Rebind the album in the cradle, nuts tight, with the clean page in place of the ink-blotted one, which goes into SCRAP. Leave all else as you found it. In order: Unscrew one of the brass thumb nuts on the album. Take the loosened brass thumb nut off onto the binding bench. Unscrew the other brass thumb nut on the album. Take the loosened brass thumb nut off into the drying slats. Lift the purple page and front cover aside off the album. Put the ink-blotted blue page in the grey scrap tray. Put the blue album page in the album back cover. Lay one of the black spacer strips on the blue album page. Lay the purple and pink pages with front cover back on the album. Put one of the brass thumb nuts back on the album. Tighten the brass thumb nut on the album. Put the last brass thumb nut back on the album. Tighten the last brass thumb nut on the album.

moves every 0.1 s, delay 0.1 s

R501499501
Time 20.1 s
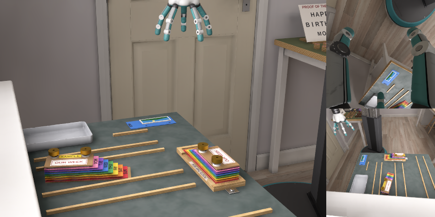C519 R519564630500600500495500400158t500410647i585472647m553573647r447573647l415472647e576417638

Ri502499499l498499499
Ri510497495l490497495
Ri519494490l481494490
Ri518494489l482494489
Ri517495487l483495487
Ri509497492l491497492
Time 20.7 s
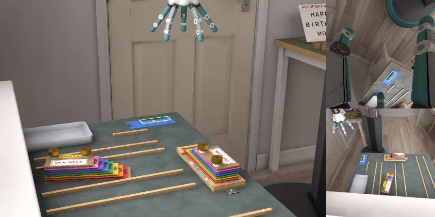C519 R519564630500600500495500400158t500410647i604466637m553573647r447573647l396466637e576417638

Ri509497492l491497492
hold
Ri504499496l496499496
Rt500504500m498497500r502497500
R501498501t500507500m496494500r504494500
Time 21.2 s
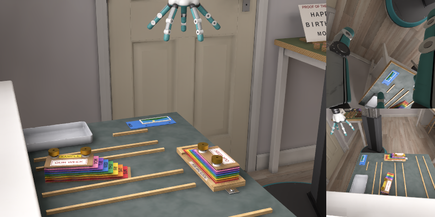C519 R519564630500600500495500400158t500410647i613463629m553573647r447573647l387463629e576417638

Rt500510500m494492500r506492500
Rt500510500m494492500r506492500
Rt500508500m494492500r506492500
Rt500506500m494492500r506492500
Rt500505500m494491500r506491500
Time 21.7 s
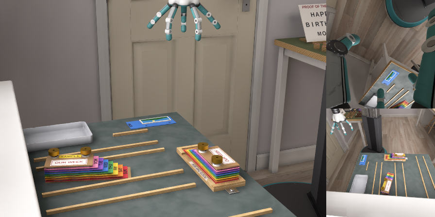C519 R519564630500600500495500400133t500425647i613463629m544560647r456560647l387463629e576417638

Rt500506500m494491500r506491500
Rt500507500m494491500r506491500
R502498502t500508500m493491500r507491500
Rt500508500m493491500r507491500
Rt500508500m493491500r507491500
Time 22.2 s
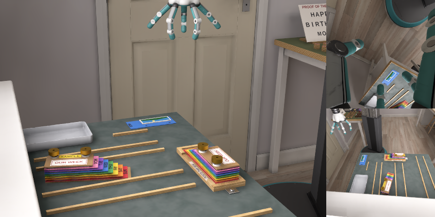C519 R519564631500600500495500400104t500436647i613463629m534546647r466546647l387463629e576417638

Rt500508500m493491500r507491500
Rt500508500m493491500r507491500
Rt500509500m493491500r507491500
Rt500509500m493490500r507490500
Rt500510500m493490500r507490500 B501503500
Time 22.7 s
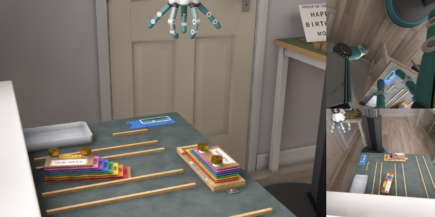C519 R519564631500600500495500400072t500449647i613463629m524533647r476533647l387463629e576417638

Rt500511499m493490499r507490499 B504511500
Rt500511499m496495499r504495499 B507521500
Rt500511500m497496500r503496500 B511530500
Rt500511500 B514539500
Rt500506500m500499500r500499500 B517546501
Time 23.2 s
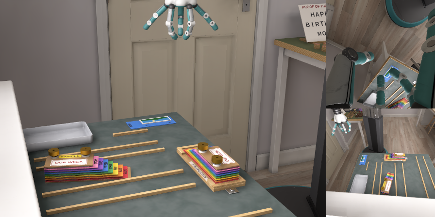C519 R515564621500600500495500400044t500466647i613463629m516523647r484523647l387463629e573417630

Rt500506497i497501502m495493497r505493497l503501502 B519552501
Rt500501500i500500501m499499500r501499500l500500501 B520556500
Rm500499500r500499500 B521560500
Rt500507498i499500502m497496498r503496498l501500502 B522562501
Rt500500501i501500500m501502500r499502500l499500500 B522562501
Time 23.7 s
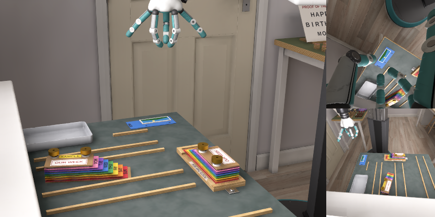C519 R503564590500600500495500400035t500472646i613464629m514519646r486519646l387464629e561417601

Rt500500501m502503501r498503501 B522560500
Rt500499502 B521557500
Rm501501501r499501501 B519553501
B517548501
B514541500
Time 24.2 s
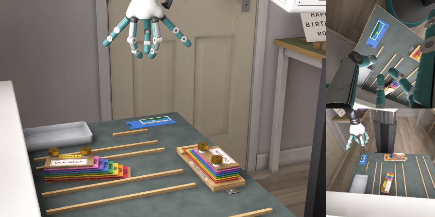C519 R490564558500600500496500400036t500474647i613464629m515521647r485521647l387464629e548417569

B511533500
B508523500
B505514500
hold
hold
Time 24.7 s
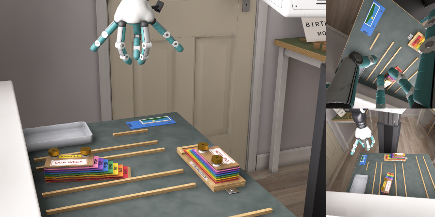C519 R484564544500600500496500400036t500474647i613464629m515521647r485521647l387464629e542417553

B500500500
hold
R500499499e502502499
Re505503500
Re507505501
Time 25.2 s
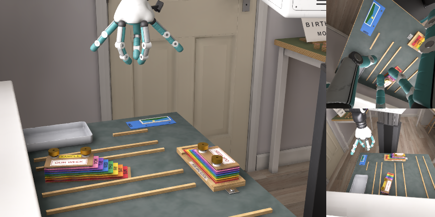C519 R484564544500600500496500400036t500474647i613464629m515521647r485521647l387464629e542417552

Re509506501
R501498501e510507501
Re511509501
Re513510501
Re513511502
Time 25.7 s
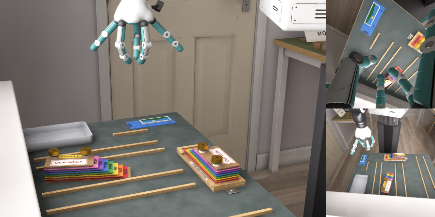C519 R484564544500600500496500400036t500474647i613464629m515521647r485521647l387464629e547421553

Re513511502
Re513512502
Re513513502
Re513513502
Re512514501
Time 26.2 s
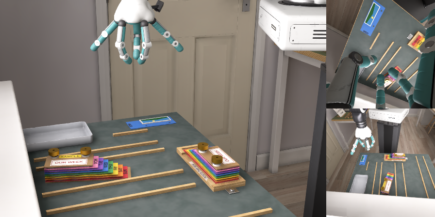C519 R484564544500600500496500400036t500474647i613464629m515521647r485521647l387464629e554427554

Re511513501
Re509511501
R501500501e507509501
Re505508501
hold
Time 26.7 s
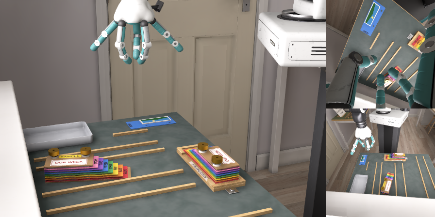C519 R484564544500600500496500400036t500474647i613464629m515521647r485521647l387464629e560434555

hold
hold
hold
hold
R506503496500511500500
R511507490500524500500
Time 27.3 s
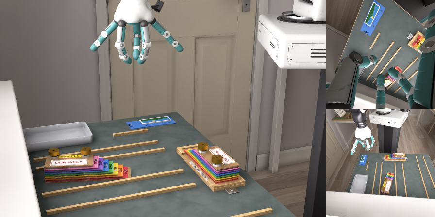C519 R484564544500600500493500400036t500474647i613464629m515521647r485521647l387464629e561435555

R514510485500535501500
R517512482500542500500
R518513481500544500500
R518513482500544500500
R518513482499544500500
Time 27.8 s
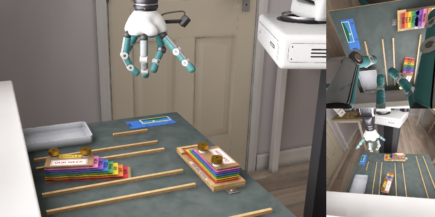C519 R492571535500600501428501430036t500474647i613464629m515521647r485521647l387464629e561435551

R518513482499544500500
R517512482500544500500
R517512482500544500500
R517512482499544501500
R518512482499544500500
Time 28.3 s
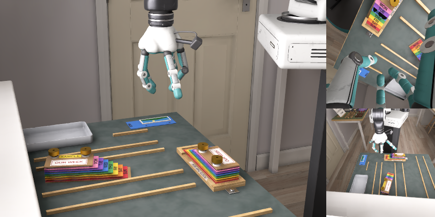C519 R502578524500600501400500507036t500474647i613464629m515521647r485521647l387464629e561435547

R517512482500544500500
R517513482500544500500
R518513482499543500500
R517512482499543500500
R517512482500544500500
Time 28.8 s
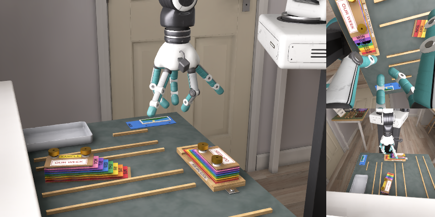C519 R511586513500600500439500579036t500474647i613464629m515521647r485521647l387464629e560437540

R517512482500544500500
R518513482500544500500
R518513482499544501500
R517512482499544501500
R516511484500540500500
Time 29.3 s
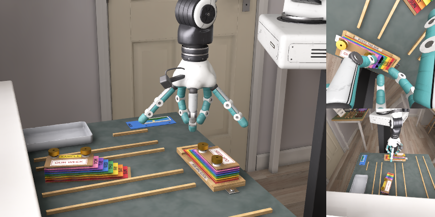C519 R520593502500600500519500598036t500474647i613464629m515521647r485521647l387464629e559440532

R513509486500532500500
R509506491499523500500
R504502497499511500500
hold
hold
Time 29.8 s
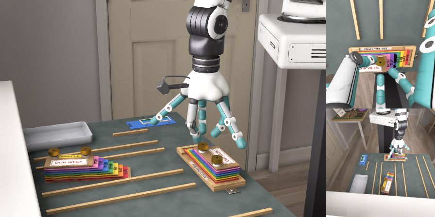C519 R525597497500600500559500581036t500474647i613464629m515521647r485521647l387464629e558442527

R501504500
R501509500
R500511500
R500510501
R501509501
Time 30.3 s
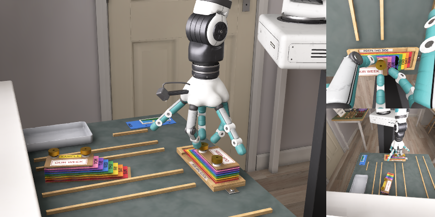C519 R525601497500600500558500581036t500474647i613464629m515521647r485521647l387464629e556445524

R501507501
R501504501
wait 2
Rt500503500m499498500r501498500
Rt500506500m497496500r503496500
Rt500506500m497496500r503496500
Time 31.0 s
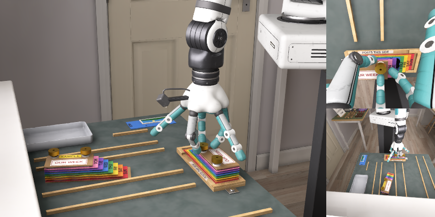C519 R525604497500600500558500581035t500475647i613464629m515521647r485521647l387464629e554447523

Rt500506500m497496500r503496500
Rt500505500m497496500r503496500
Rt500504498i499500500m498498499r502498499l501500500
Rt500508495i496501503m496495496r504495496l504501503
Rt500511493i494502505m495493495r505493495l506502505
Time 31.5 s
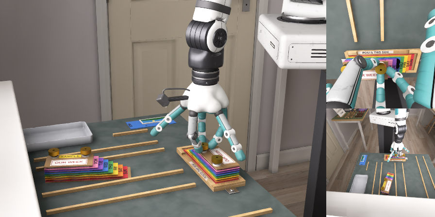C519 R525604497500600500558500581022t500482647i612464630m511516647r489516647l388464630e554447523

Ri494502505m495492495r506492495l506502505
Rt500515491i494502505m493489493r508489493l506502505
Rt500517489i494502505m491487491r510487491l506502505
Rt500518489i494502504r510486490l506502504
Rt500519488i494502504m490485490r511485489l506502504
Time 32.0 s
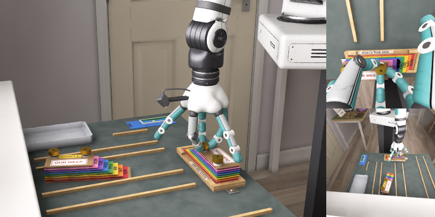C519 R525604497500600500558500581019t500484645i603467637m510515646r489515646l397467637e554447523

R500499501500497500500t500520487i493502504m489484489r512485488l507502504
R500499501500479500500i493502504l507502504
R501498501500459500500i493502504r513485489l507502504
R501498501500450500500i494502503m491484489r515486488l506502503
R501499501500449500500i495501503m492483489l505501503
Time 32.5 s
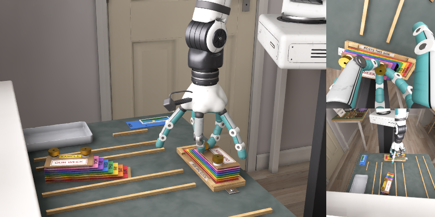C519 R525604497500600500521500598019t500484645i593470643m508515645r487514646l407470643e554447523

R501499501500449500500
R501499501499449500500
R501498500499450500500m488486489r511485489
R501498501500450500500
R500499501500449500500
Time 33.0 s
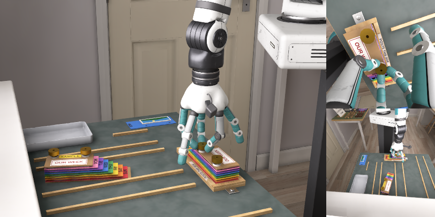C519 R525604497500600500431500572018t500484645i589471645m512513645r491514645l411471645e554447523

R500499501500449500500
R501498500500450500500
R501498500500450500500
R501499501500449500500m487486488
R500499501500449500500
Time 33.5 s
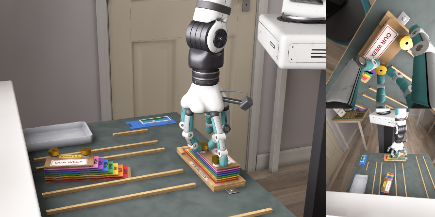C519 R525604497500600500401500483018t500484645i589471645m511514645r490514645l411471645e554447522

R501499501500450500500
R501499501500450500500
R501498501500449500500
R501498501500449500500
R501499501500450500500
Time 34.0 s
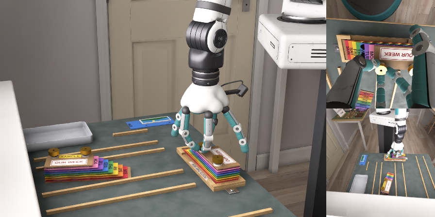C519 R525604497500600500458500409018t500484645i589471645m511514645r490514645l411471645e554447522

R501499501500450500500
R501499500500449500500
R501498500500449500500
R501498501500450500500
R501499501500450500500
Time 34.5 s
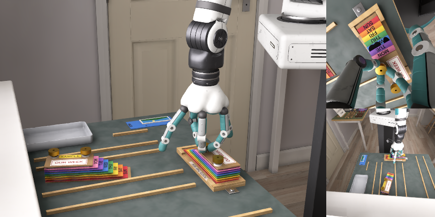C519 R525604497500600500551500414018t500484645i589471645m511514645r490514645l411471645e554447522

R500499501500449500500
R500499501499449500500
R501499501499450500500
R501498501500450500500
R501498501500449500500
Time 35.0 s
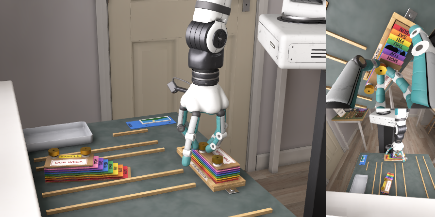C519 R525604497500600500600500494018t500484645i589471645m511514645r490514645l411471645e554447522

R501499501500454500500t500514492m490490493r508489493
R501499501500472500500t500504498m497497498r502497498
R501498501500490500500t500499500m501500500r500501500
R501499501500498500500
Rt500500499m500500499r500500499
